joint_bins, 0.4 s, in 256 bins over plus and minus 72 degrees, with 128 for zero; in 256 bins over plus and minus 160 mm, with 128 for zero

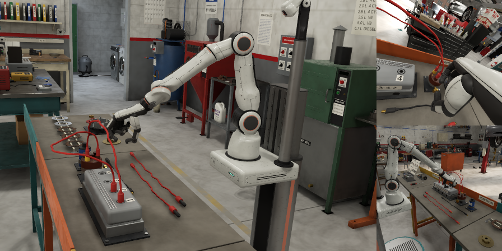R joints 15 4 124 -36 11 44, 621 -143 1068, 15 4 -99, 87 -48 11, 17, tips 24 40 155, 25 94 157, 9 62 105, -14 57 94, -31 56 84. Torso joints 595. Base. Camera 1099 1468 1622, -43 -86 -26, -90 43 6

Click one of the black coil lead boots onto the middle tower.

140 132 130 143 113 91 32 128 128 128 128 128 128 128 128 128 128 128 128 128 128 128 128 128 128 128
